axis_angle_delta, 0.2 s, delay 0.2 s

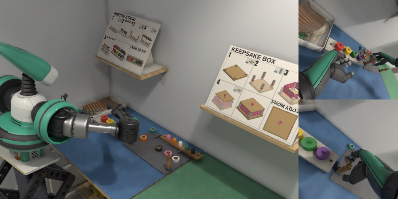R 540 -170 85, 0 3 -100, 100 -9 0, 42, tips 15 18 124, 23 75 126, 6 75 126, -10 40 66, -21 39 59. L 460 106 90, -6 -97 -24, -96 -1 26, 22, tips 15 -28 124, 21 -66 126, 4 -66 125, -13 -66 122, -27 -68 109. Base. Camera -641 -1279 1165, 68 56 -47, 64 -77 1

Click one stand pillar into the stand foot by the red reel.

right position: 0.0 0.0 0.0; rotation: 0.17 -0.86 -0.49 0.1; gripper: 3.1; thumb: 0.0 0.5 0.0; index: 0.0 -0.5 0.0; middle: 0.0 -0.7 0.0; ring: 0.0 0.0 0.0; little: 0.0 0.0 -0.1
left gripper: 2.2; index: 0.0 0.0 -0.1; middle: 0.0 -0.1 0.0; little: 0.0 0.0 0.0
base: 0.0 0.0 0.0
